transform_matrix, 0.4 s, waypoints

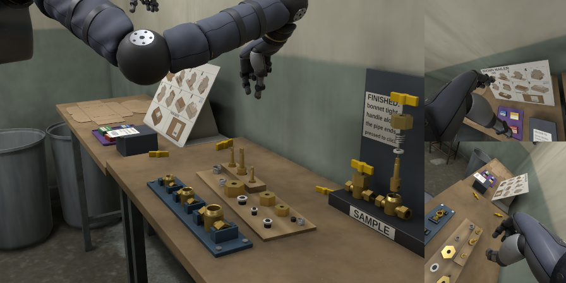R 313 -585 248, 3 4 -100, 58 81 5, 15, tips 15 25 125, 15 67 125, 6 43 74, -10 40 66, -21 39 60. L 580 -94 427, 0 0 -100, -100 0 0, 96, tips 15 12 123, 21 -106 124, 4 -106 125, -13 -107 122, -28 -104 102. Base. Camera -624 -1000 448, 83 47 -30, 48 -88 -3
right matrix: -0.811 0.584 0.032 0.313 0.585 0.810 0.040 -0.585 -0.002 0.051 -0.999 0.248; gripper: 0.015; thumb: 0.015 0.025 0.125; index: 0.015 0.067 0.125; middle: 0.006 0.043 0.074; ring: -0.010 0.040 0.066; little: -0.021 0.039 0.060
left matrix: 0.001 -1.000 0.000 0.580 -1.000 -0.001 0.000 -0.094 0.000 0.000 -1.000 0.427; gripper: 0.096; thumb: 0.015 0.012 0.123; index: 0.021 -0.106 0.124; middle: 0.004 -0.106 0.125; ring: -0.013 -0.107 0.122; little: -0.028 -0.104 0.102
base: 0.000 0.000 0.000

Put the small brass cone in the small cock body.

right matrix: -0.849 0.527 0.031 0.312 0.528 0.848 0.046 -0.585 -0.002 0.056 -0.998 0.087; gripper: 0.009; thumb: 0.015 0.029 0.124; index: 0.015 0.065 0.126; little: -0.021 0.039 0.059
